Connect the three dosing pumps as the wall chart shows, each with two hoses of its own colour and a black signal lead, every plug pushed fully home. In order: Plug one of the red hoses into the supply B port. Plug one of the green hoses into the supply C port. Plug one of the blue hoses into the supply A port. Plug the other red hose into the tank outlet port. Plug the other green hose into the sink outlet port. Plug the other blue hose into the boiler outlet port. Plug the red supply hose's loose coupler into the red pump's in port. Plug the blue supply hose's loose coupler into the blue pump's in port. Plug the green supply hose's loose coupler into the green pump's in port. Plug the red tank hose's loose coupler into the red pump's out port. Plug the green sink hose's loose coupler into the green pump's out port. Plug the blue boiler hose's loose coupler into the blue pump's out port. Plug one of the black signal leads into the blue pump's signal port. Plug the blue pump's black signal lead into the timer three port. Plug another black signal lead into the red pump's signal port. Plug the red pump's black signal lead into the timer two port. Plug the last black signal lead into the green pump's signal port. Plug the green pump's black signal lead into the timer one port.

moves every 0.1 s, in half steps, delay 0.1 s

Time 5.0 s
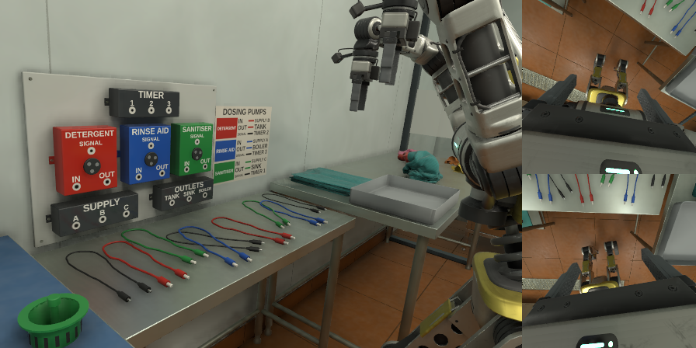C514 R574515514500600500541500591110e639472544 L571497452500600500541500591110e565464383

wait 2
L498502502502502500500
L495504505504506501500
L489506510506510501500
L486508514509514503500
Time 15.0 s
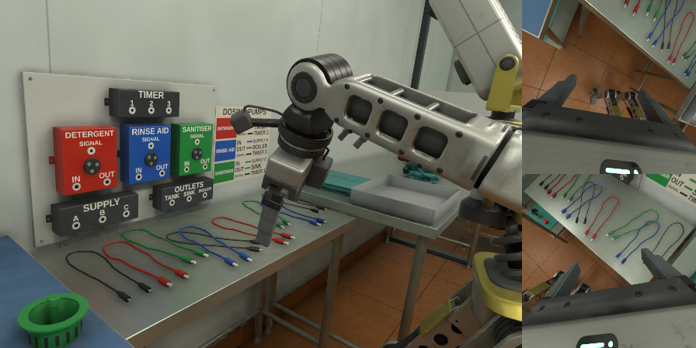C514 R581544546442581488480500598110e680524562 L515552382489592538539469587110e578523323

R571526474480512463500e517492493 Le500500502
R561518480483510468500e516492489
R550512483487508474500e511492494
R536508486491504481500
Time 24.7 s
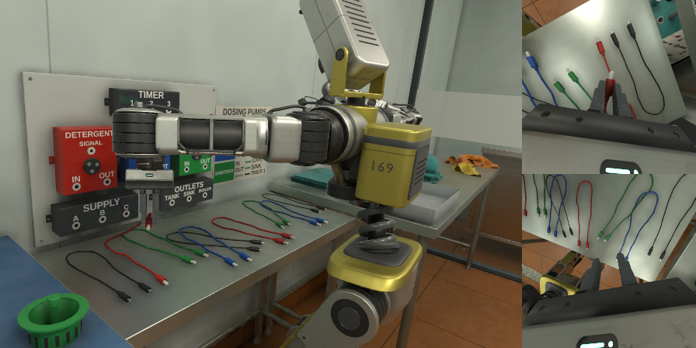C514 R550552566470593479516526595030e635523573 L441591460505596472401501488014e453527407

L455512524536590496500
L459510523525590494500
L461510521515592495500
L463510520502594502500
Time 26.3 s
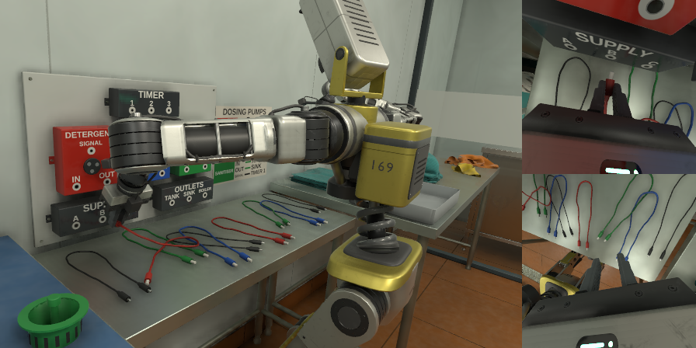C514 R550552566470593479516526595030e635522573 L415599475461586532563500578014e458530392

L498500500500500500500
hold
hold
hold
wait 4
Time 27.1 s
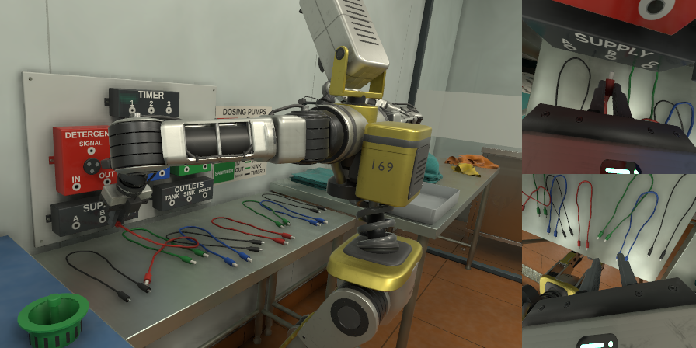C514 R550552566470593479516526595030e635522573 L415599475461586532563500578014e458530392

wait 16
L486504502498502498500
L472506505497502496500
L473504511
L480500512
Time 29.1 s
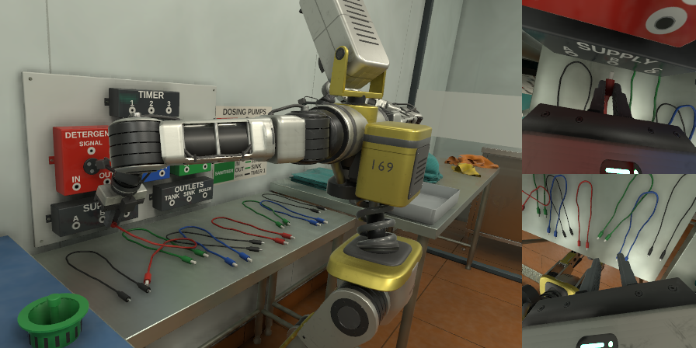C514 R550552566470593479516526595030e635522573 L411600476463587531564500577014e457530394

L484500513
L484500513
L480498515
L477498518
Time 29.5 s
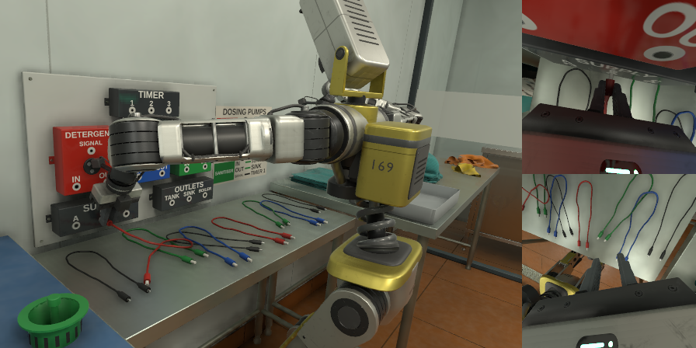C514 R550552566470593480515526595030e635522573 L408600479463588530564500577014e456531399

L475498520
L479496518
L488498510
L500498500
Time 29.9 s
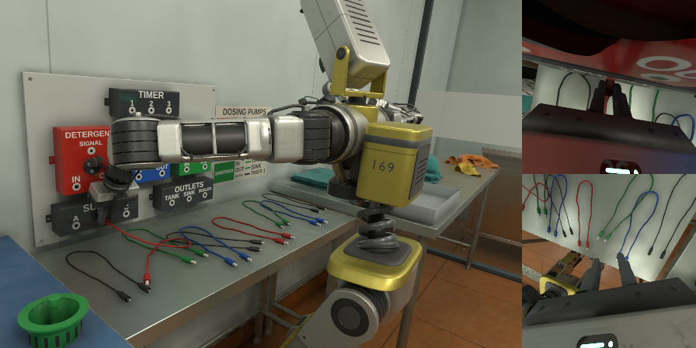C514 R550552566470593480515526595030e635522573 L406600480464589529564500577014e455531401

L502498498
hold
hold
L500498500500500500516
hold
